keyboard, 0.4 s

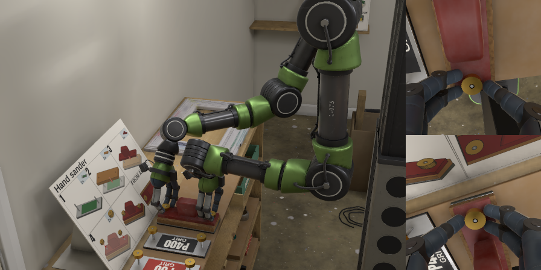R -139 859 1237, 1 100 1, 49 -1 87, 23, tips 0 -19 145, 12 22 146, -12 20 146. L -1 858 1198, 0 100 0, 49 0 87, 25, tips 0 21 144, 12 -22 146, -12 -20 146. Base. Camera 1781, -1 45 89, 100 3 0

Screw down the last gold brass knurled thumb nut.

R> d1 s1 q25 x4 thumb 0 -3 2 index 0 -5 1 middle 0 -4 1 L> a1 q25 x8 thumb 0 -3 1 index 0 2 0 middle 0 4 0
